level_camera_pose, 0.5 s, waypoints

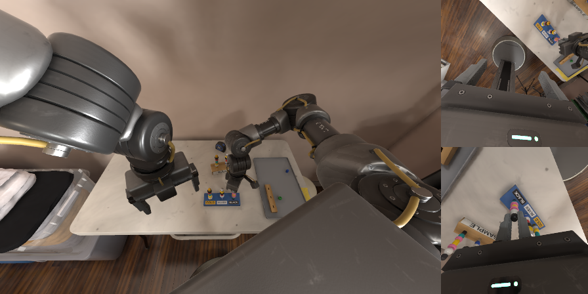R 67 653 337, 0 100 0, -43 0 -91, 14. L -117 351 160, 0 100 0, 88 0 47, 110. Base. Camera 780, 0 73 68, 100 0 0
R517663334500600500457500409014 L471588290500600500588500547110 B500500500

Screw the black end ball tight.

R517663334500600500418500443000
